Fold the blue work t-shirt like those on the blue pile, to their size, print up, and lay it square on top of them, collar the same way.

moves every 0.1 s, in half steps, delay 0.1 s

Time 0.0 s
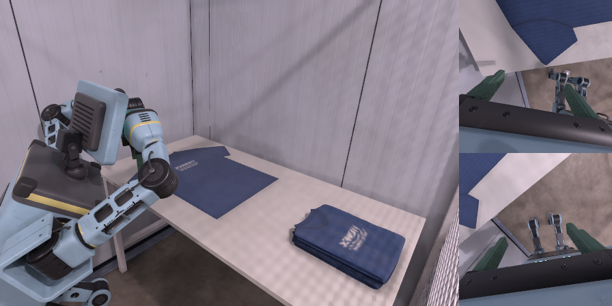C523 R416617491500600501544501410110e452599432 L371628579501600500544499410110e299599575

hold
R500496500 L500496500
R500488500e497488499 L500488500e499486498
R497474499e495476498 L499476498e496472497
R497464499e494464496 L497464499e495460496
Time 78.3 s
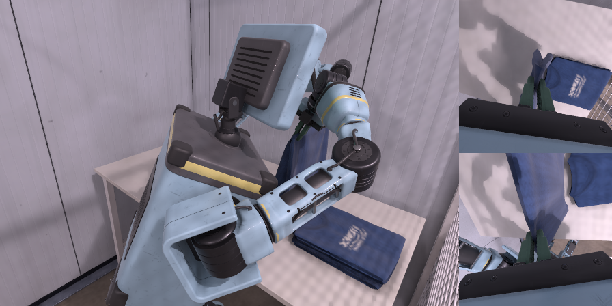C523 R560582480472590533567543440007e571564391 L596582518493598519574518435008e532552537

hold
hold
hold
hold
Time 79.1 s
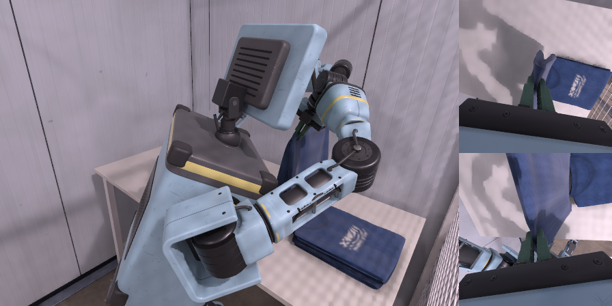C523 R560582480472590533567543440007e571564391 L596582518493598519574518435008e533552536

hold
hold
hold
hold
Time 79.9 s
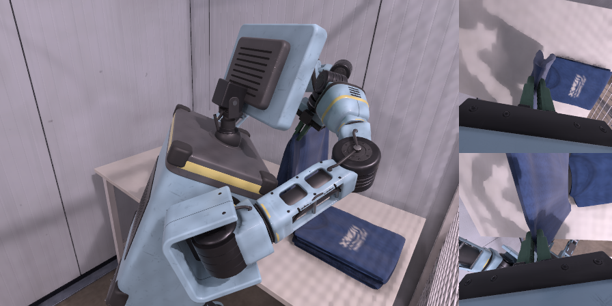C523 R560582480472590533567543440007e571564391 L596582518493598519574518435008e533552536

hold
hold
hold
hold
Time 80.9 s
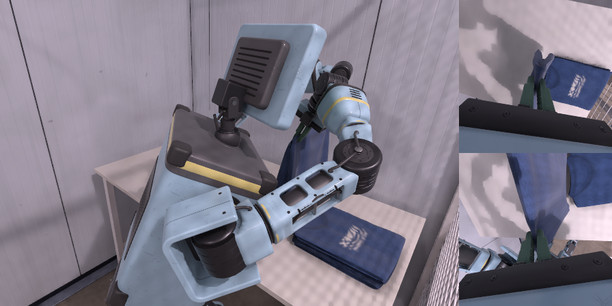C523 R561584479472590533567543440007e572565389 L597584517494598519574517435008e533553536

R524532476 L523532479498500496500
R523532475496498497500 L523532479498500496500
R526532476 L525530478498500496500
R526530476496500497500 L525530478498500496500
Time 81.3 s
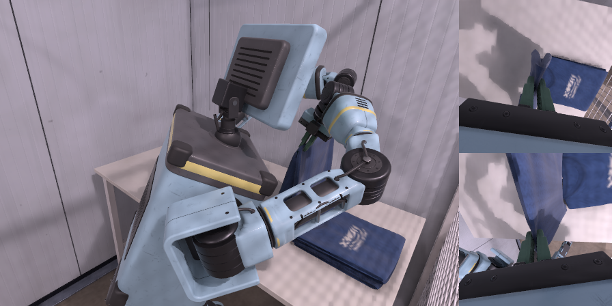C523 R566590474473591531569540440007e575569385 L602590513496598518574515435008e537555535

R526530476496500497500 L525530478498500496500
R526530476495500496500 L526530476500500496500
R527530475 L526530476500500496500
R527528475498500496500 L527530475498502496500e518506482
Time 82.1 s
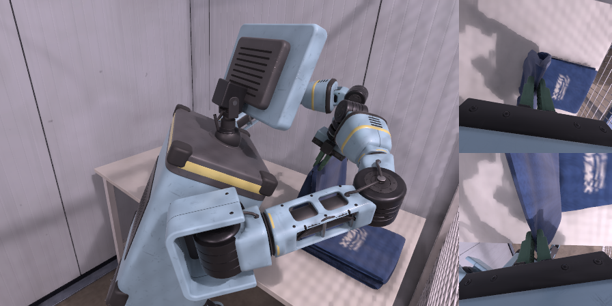C523 R578603463477594526571534438007e579576376 L614603503501599516575510435008e545560528

R526530476498500496500 L526528476498502496500
R528530476496500497500 L527530477498500496500
R527528477495500496500 L528530476499500494500
R526530476 L527530477
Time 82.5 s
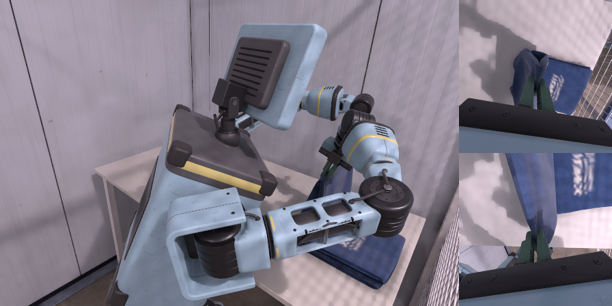C523 R584609458480595525572532438007e580579371 L619609498503599515575508434008e549563524

R526530476498500496500 L526530476500502496500
R526530476496500497500 L526530476
R525530478496500497500 L527530477498500496500
R527532477 L526532480498500496500
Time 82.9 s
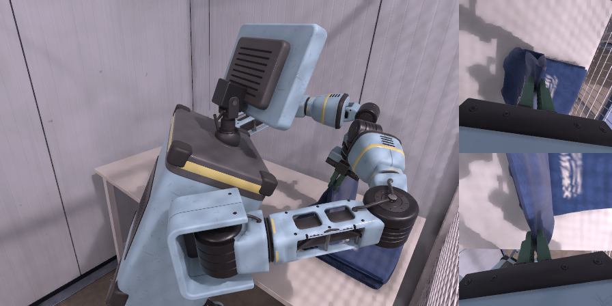C523 R589616453482596523572529437007e582582367 L625616492506599515575506434007e553567519

R527532477498502496500 L525532478500500496500
R524532476496500497500 L525532478500500496500
R520528478496500497500 L523528479500500496500e514510475
R520524483 L520524483
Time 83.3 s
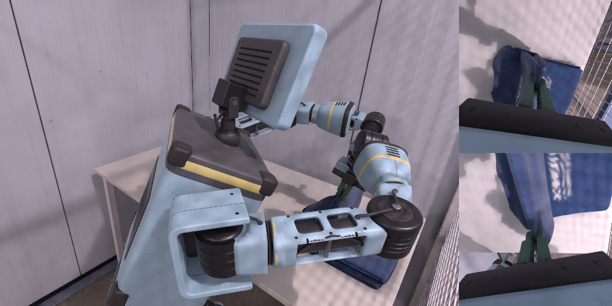C523 R595623448484596521573526437007e582586364 L630623488508599514575503434007e557571514

R514518488499500498500 L515516486498502496500
R509514491499500498500 L509514491
R504506495 L505506497
L502502499
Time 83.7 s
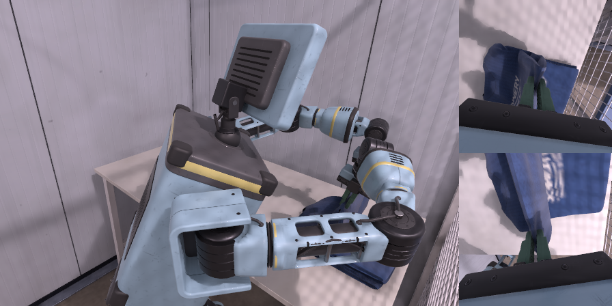C523 R598627445485597520573525436007e582588362 L634627485510599514575502434007e559573511

hold
hold
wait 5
R499500503 L497500504
R495500507 L494500510502498499500 B501498498
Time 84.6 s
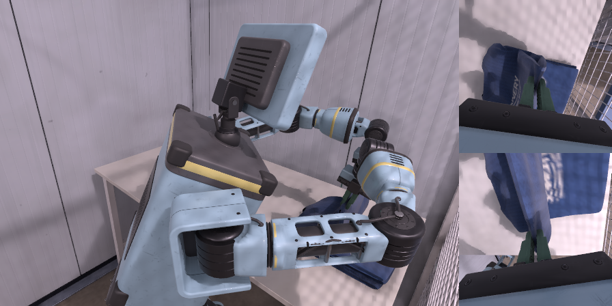C523 R598627445485597520573525436007e582588362 L634627485510599514575501434007e559573511

R491500514500498500500 L489500517 B503496496
R488500520e499492516 L486500521500498500500 B505495494
R486500525500498500500 L482500527 B506493493
R482500530499496498500 L477500534500496500500 B507492492
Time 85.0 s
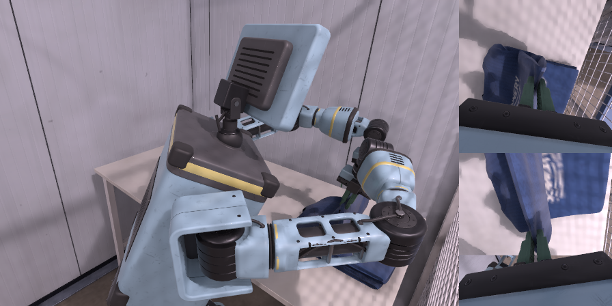C523 R598627446485597520573525436007e583587362 L634627485511598514575502434007e559573513

R478498532499496498500 L473498539500496500500 B507490490
R476498537500496500500 L470498542500496500500e477486543 B508489489
R475500540500494500500 L467500546500494500500 B509488488
R474500541500494500500 L466500547500494500500 B510488488
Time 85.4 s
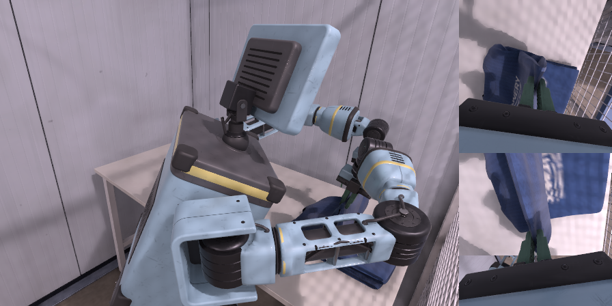C523 R598627446485597520573524436007e585586361 L634627485511598514575501434007e561571516

R473502543500496500500 L466502551501496502500 B510488487
R472500546500496500500 L465498550500496500500 B510488487
R471498544500494500500 L465498550500494500500 B510488487
R472498541500494500500 L465498550 B510488488
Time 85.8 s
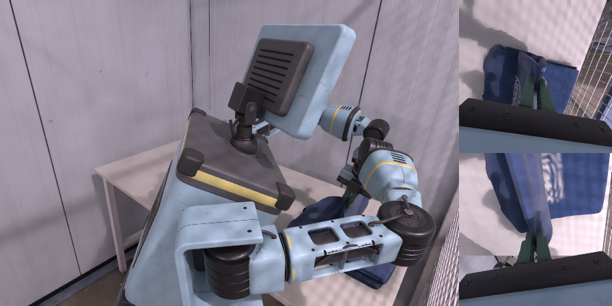C523 R598627446485597520573524436007e586586361 L634627485511598514575501434007e563570519

R475500540500496500500 L467500546500496500500 B509488488
R476500537502496499500e492492529 L470500542500496500500e468496534 B508489489
R477500534502496499500 L472500537500496500500 B508490490
R482498530500496500500 L474498533500496500500 B507492491
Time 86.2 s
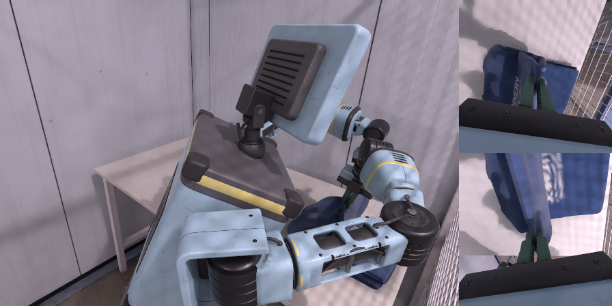C523 R598627446486597520573524437007e587586360 L634627485511598514575502434007e564570521

R486502525 L480502531 B506493492
R488500520500498500500 L486500525500498500500 B504494494
R489498514 L488500515500498500500 B503496496
R493498508 L493498508 B502498498
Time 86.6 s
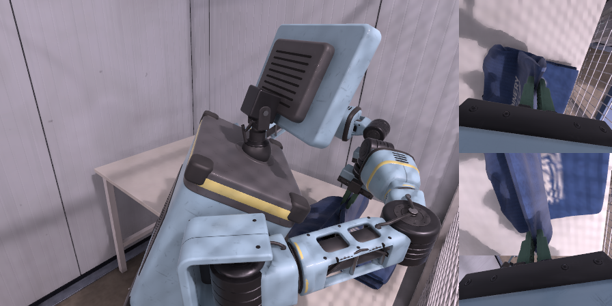C523 R599627446485597520573524436007e588585360 L634627485511598514575502434007e565571521

hold
hold
L500500500
hold
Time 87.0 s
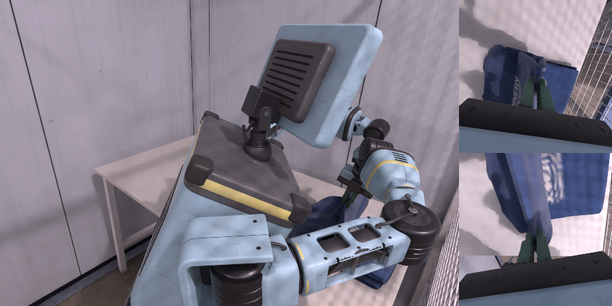C523 R598627446485597520573524436007e588585360 L634627486510598514575502434007e565571522

hold
hold
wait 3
R506506495 L506506495
R512512489499500498500 L512512489
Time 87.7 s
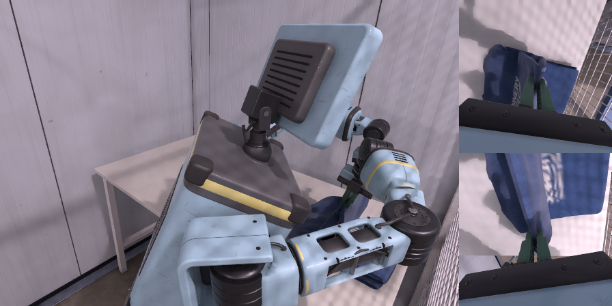C523 R598627446485597520573524436007e588585360 L634627485510598514575502434007e565571522

R520520483 L520520483
R523524479498500496500 L525524478
R526526476 L525526478499500498500
R524526476498500496500 L524526476
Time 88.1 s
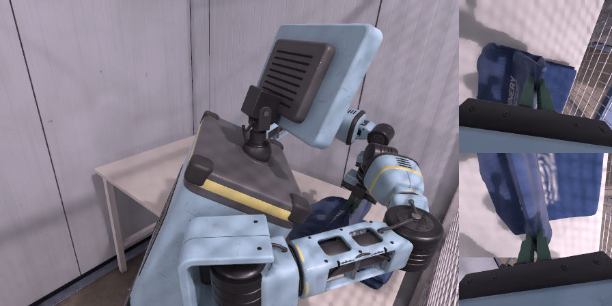C523 R602631443487597519573523436007e589587358 L638631482510598514575502434007e569572518

R525528478 L525528478
R525528478498500496500 L525528478501502497500
R526528476498500496500 L525528478
R522528477498500496500 L525528478
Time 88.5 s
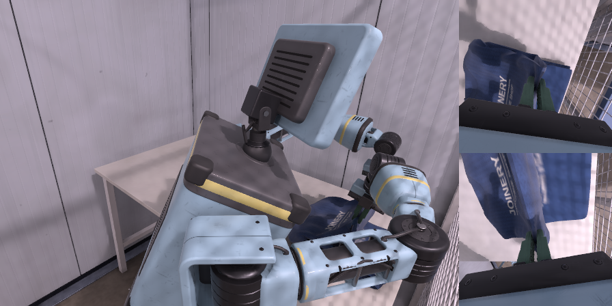C523 R608637438489598518574520436007e590591354 L643637477511598514575501434007e574575513

R523528479498500496500 L525528478499500498500
R525528478498500496500 L523530479
R523530479498500496500 L523530479
R523530479496500497500 L523530479501500497500e520510469
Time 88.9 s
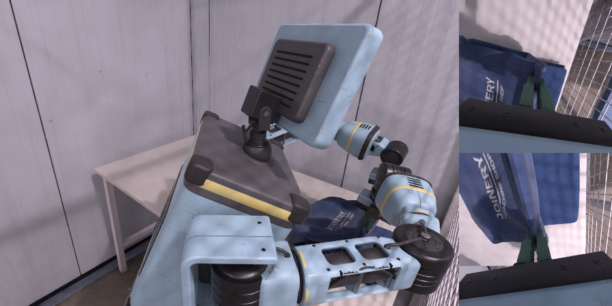C523 R613643433491598517574518436007e590593351 L648643473512598514575500434007e578579508

R523530479 L523530479
R523530479498500496500 L521530480
R523534479498502496500 L521532480
R521530480498502496500 L524530481
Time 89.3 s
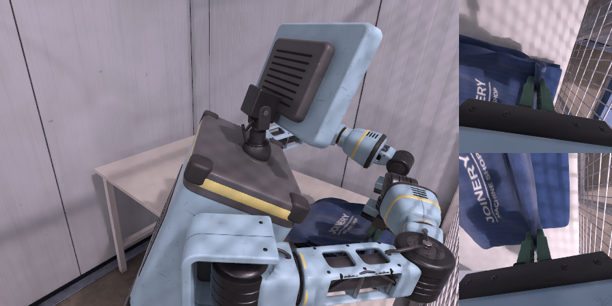C523 R618650429493599516575516435007e590597349 L653650468513598515575500434007e582582501

R521532480496500497500e502506495 L522532482502500499500
R521532480 L521532480
R522530482496500497500 L522532482501502497500
R522530482497500495500 L524530481
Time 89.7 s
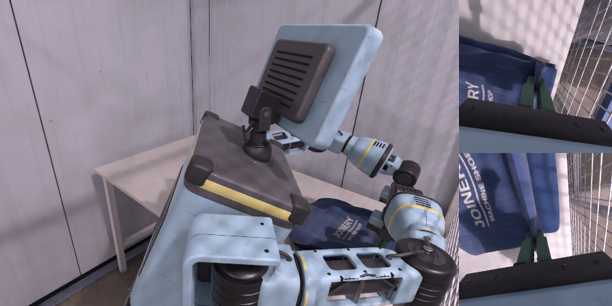C523 R622657424495599514575513435007e590599348 L658657464513598515575500434007e586587494

R519528481497500495500 L520528483
R518524482 L517524485
R514518488496500497500 L512518489
R508514494 L509514491
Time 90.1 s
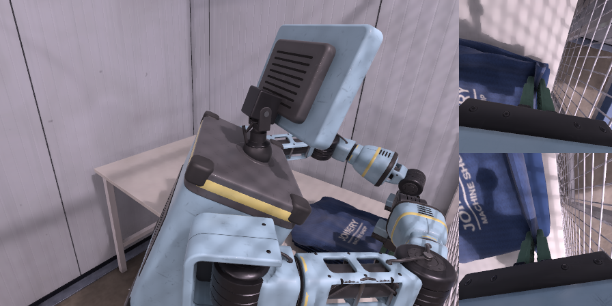C523 R627662421497599512575510435007e590602347 L662662461514598515575500434007e588592488

R503506496 L504506495
hold
hold
hold
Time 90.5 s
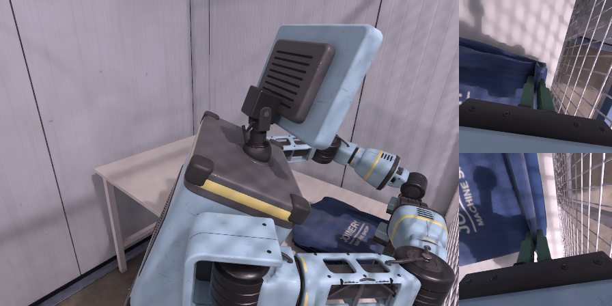C523 R628664420498599511575509435007e590602347 L663664459514598515575500434007e589593486

R507498496500500500519 L507500496500500500518
R512496492500500500522 L512496492500500500521
R509482491 L509482491e505490484
R504462494500500500505 L504462494500500500508e501474493
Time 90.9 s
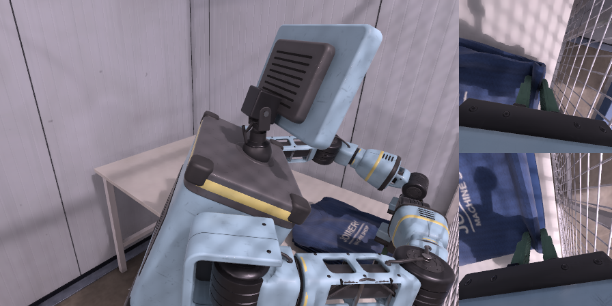C523 R629664419498599511575509434027e590602347 L664664459514598515575500434024e589594484

R495440496 L498440496
R490430498501500497504 L489430497500500500504
R482426500500500496500 L482426500
R477426503500500496506e501454484 L477424503500500500506
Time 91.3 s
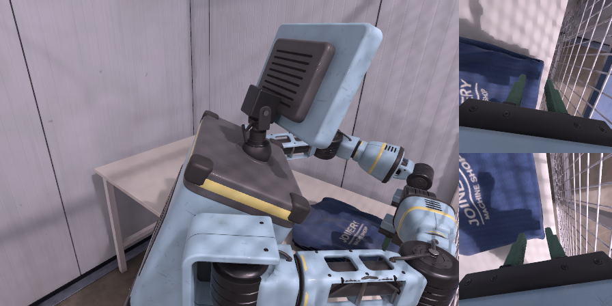C523 R628651418499599511575508435036e591594343 L663651458514598515575500434036e588585486

R473432505e499456489 L466430508498506501500
R475438504501498497505 L457438513496512502505
R498504501501500502500 L515522494500496500500
hold
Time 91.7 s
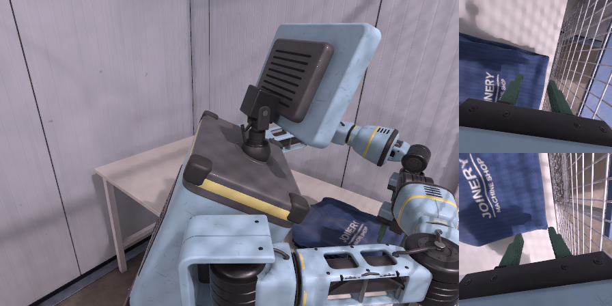C523 R626644418501599511575507435047e591591343 L657638459515598514572499430047e585578494

hold
R502498499
hold
R497498504 L497500504
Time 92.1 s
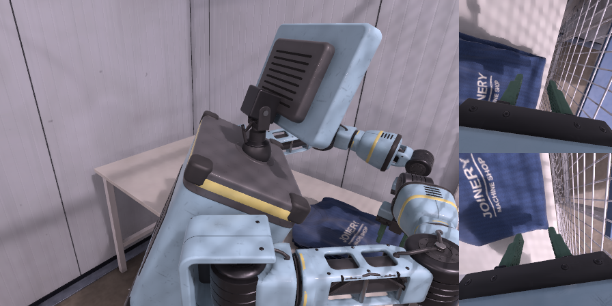C523 R625644418501599512575507435047e591591342 L661643458514598515575499434047e587582489

R489494513 L484492513500502500500
R478486527499498498504 L472484524498504501504
R466478538 L457476535498504501500
R459472543497498499504 L447472541496504502503e465472567
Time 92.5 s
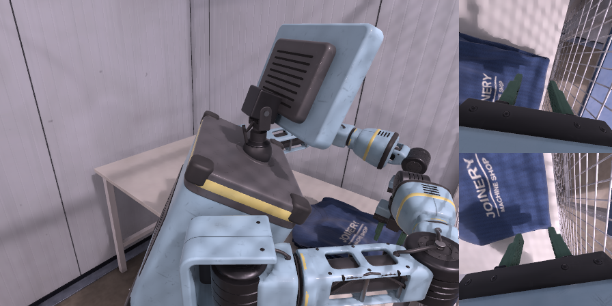C523 R623643421501599511576507435051e591591344 L658642460514598514574499432051e585580494

R459472539497500499500 L445470542496504502500
R464472534499500498503 L446472539496506502503
R469470527501498497500 L446470539496510502500
R472470524501496497503 L443470538496512502503
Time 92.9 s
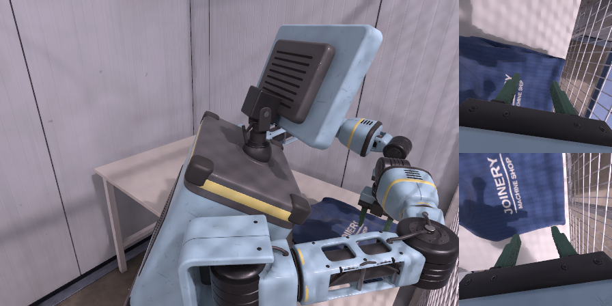C523 R614637429502599510576505435058e590587350 L646636469514598512571498430057e577575508

R472468521502496499500e495476512 L442470536498512501500
R473468518502496499503 L441470535498514501504
R473466514504496498500 L442470532498514501500
R472468512504496498503 L440472533499514503503
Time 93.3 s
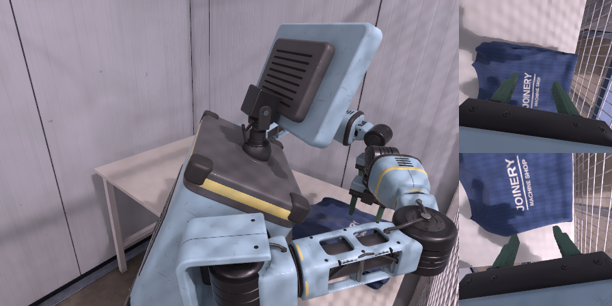C523 R608630434503599511578505438064e589582353 L634629477515598508564496423064e566573521

R475466508 L440468533499514503500
R474466507502498499503 L440470531496514502503
R474464507504496498500 L439470529496514502500e445498537
R473462505504496498504 L439470529499514503503
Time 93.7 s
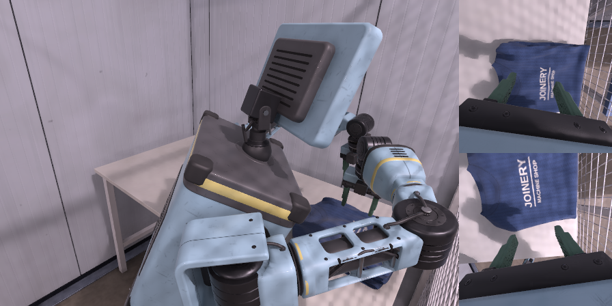C523 R603623436504599513579505439070e588579353 L621623484515599505556496417070e555574531

R474462502502496499500 L440470528499514503500
R477460503502496499504 L441470530498514501504
R477458503501496497500e494474501 L440470531498516501500
R474458502501498497504e492468502 L440470531498518501505
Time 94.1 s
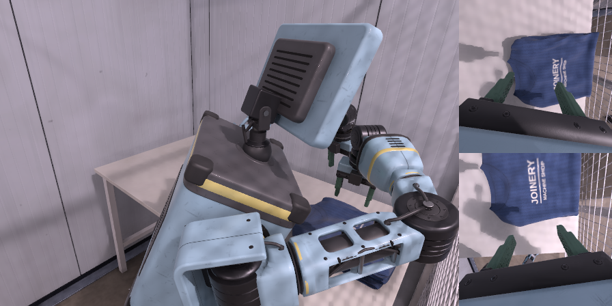C523 R597614437505599515581505442078e588575352 L608616490515599502547495412077e542575539

R473456500501498497500 L440470531497522499500
R475452499501498497504 L441470530496522500504
R474452498501498497500 L441472530496524500500
R474450498501500497505 L441470530497524499505
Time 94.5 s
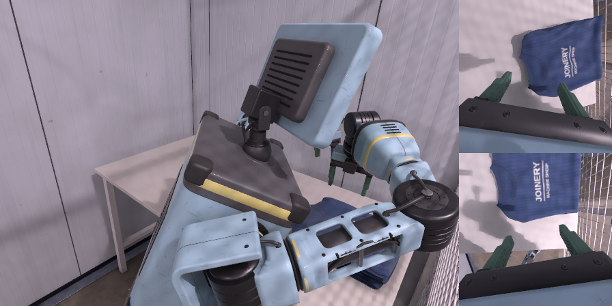C523 R591605437507598516582504443086e586569352 L595610497516599498532493406086e530580545

R473448496501500497500 L439470529497522499500
R472446494501498497504 L439470529497522499504
R473444491501498497500 L440470531497524499500
R475448490501498497504e485464497 L443472529497522499503
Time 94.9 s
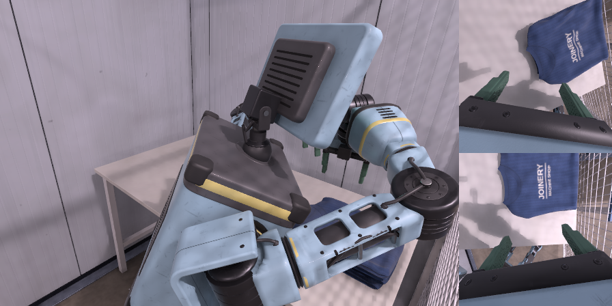C523 R585592436509598517583502444095e583561352 L580603504516598492513489401095e516588548

R478450491 L447474525497520499500
R480458492501500497500 L456478520498518501500
R486468494e493488499 L468484516498512501500e476504501
R491482496e494488501 L480490510500508500500
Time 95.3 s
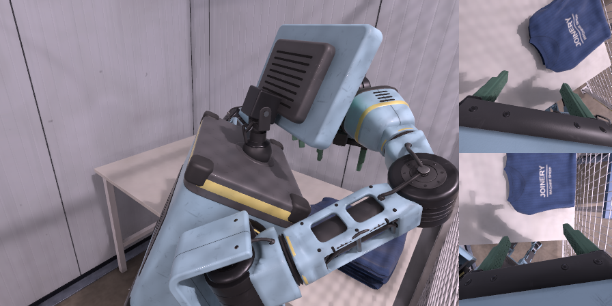C523 R580583434511598518583501445099e581556351 L570598509516598488499488401098e511592549

R496492500 L491496505
L498498501500500500503
hold
hold
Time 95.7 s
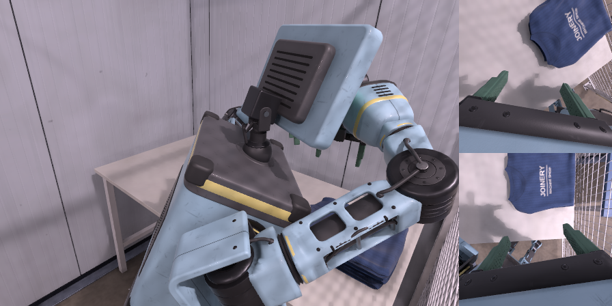C523 R579581433511598518583501445099e580554351 L568597510516598487496487401101e509592549

R500500500 L500502500
hold
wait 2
R497520499
R494544501498502501493
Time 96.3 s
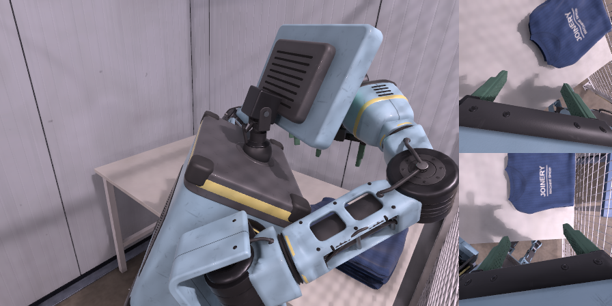C523 R579581433511598518583501445099e580554351 L568597510516598487496487401101e509592549

R490568503498504501500
R487584505499504503494
R486592503499504503500
R487592502497506504494e514534497
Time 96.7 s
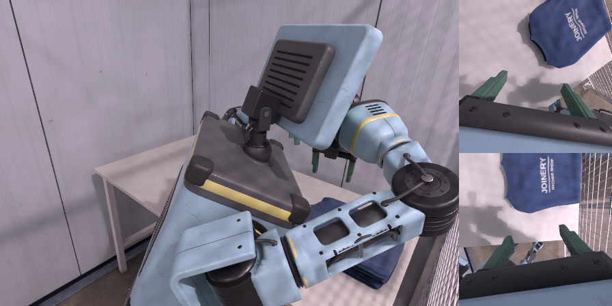C523 R577596434510598517582501443086e583561351 L568597510516598487496487401101e509592549

R488590504497506504500
R489590505499506503495
R489592505499504503500
R489590505499504503494
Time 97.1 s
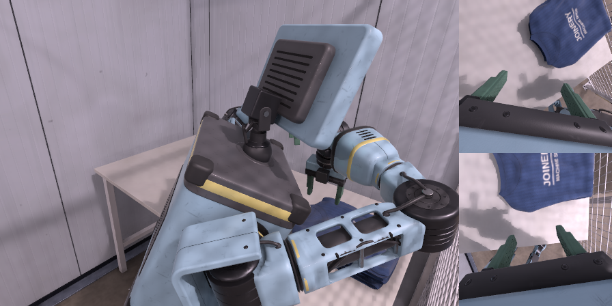C523 R575616435509599515579502439075e586569351 L568597510516598487496487401101e509592549

R491590505499506503500
R491590505499506503495
R490592503497504504500e505542511
R491592505499504503500e504540512
